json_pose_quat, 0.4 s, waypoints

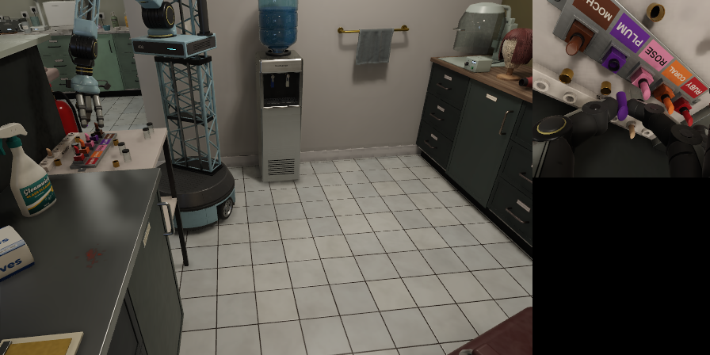R 779 141 985, 27 -5 -96, 41 91 7, 5, tips 0 -14 175, 30 106 171, 0 14 177, -30 103 173. Base. Camera 1719 1396 1486, -78 -37 -50, -41 91 -2
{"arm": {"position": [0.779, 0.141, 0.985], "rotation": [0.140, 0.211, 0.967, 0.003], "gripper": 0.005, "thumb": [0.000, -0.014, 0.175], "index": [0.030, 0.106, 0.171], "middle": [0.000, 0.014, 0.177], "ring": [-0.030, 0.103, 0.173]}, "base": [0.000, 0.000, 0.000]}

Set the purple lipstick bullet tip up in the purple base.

{"arm": {"position": [0.759, 0.141, 0.953], "rotation": [0.136, 0.212, 0.968, 0.001], "gripper": 0.000, "thumb": [0.000, 0.012, 0.160], "index": [0.030, 0.103, 0.173], "middle": [0.000, -0.028, 0.151], "ring": [-0.030, 0.101, 0.174]}}
